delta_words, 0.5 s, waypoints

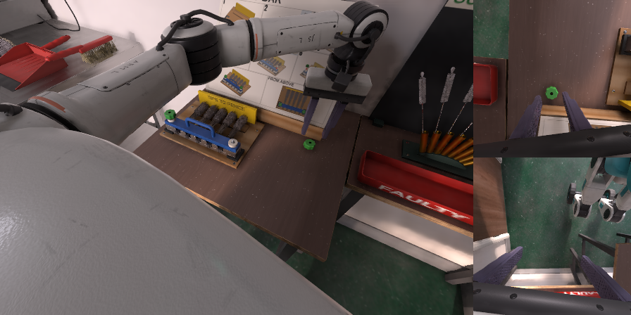R 432 233 -83, 0 100 0, -79 0 62, 128. L 219 390 402, -1 100 -1, -97 -1 26, 46. Base. Head 38 52. Camera 457, 0 78 62, 100 0 0

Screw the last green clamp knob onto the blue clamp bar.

R right 0 tipaway 0 L right 1 down 51 ccw 2 tipright 1 B500500500
